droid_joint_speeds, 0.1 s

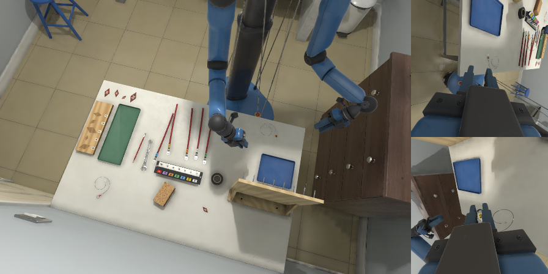R joints 7 2 104 36 -92 12, 497 -135 973, 25 56 -79, -14 -78 -61, 15. L joints 29 3 98 41 -108 -37, 444 254 952, 15 -63 -76, -38 -75 55, 28. Torso joints 794. Base. Camera 787 -345 2101, -29 3 -96, 10 99 0

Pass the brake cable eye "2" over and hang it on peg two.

[0.09, 0.01, -0.04, 0.53, -0.02, -0.49, 0.91, -0.26, 0.09, -0.20, 0.47, -0.04, 0.03, 0.70, 0.000, 0.000, 0.000, 0.00]
